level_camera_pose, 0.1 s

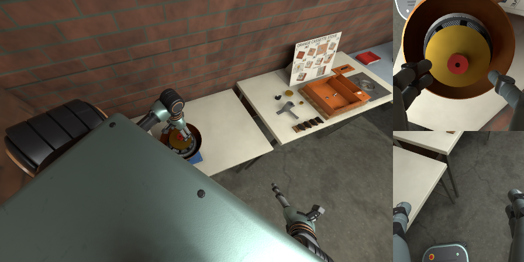R 360 604 39, 42 70 57, 77 6 -64, 126, tips 0 -75 145, 12 74 147, -12 74 147. L -86 643 348, 1 100 -1, -76 1 65, 77, tips 0 50 146, 12 -44 147, -12 -44 147. Base. Camera 916, 0 87 49, 100 0 0
R590651260542570557577506436126t500500500i500500500m500500500 L479661337501600499424501565077t500500500i500500500m500500500 B500500500

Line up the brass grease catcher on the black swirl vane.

L478665337500600500427500569059t500492500i500512500m500512500
